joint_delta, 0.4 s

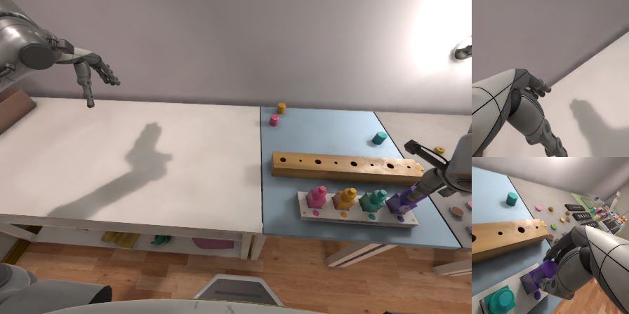R joints 110 103 -122 138 -122 81 -64, 398 -441 112, 0 0 -100, 54 -84 0, 27, tips 15 28 134, 26 71 135, 6 71 135, -11 46 60. L joints 35 78 -14 118 68 -82 41, 608 440 235, 0 0 -100, -100 0 0, 104, tips 9 10 133, 25 -112 135, 6 -113 135, -11 -113 131. Torso joints 624. Base. Camera 131 6 538, 64 5 -77, 7 -100 0

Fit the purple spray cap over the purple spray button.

R488493497500488491508502t500499500i500501500m500501500r500499501 L499500500500500500500500 B500500500
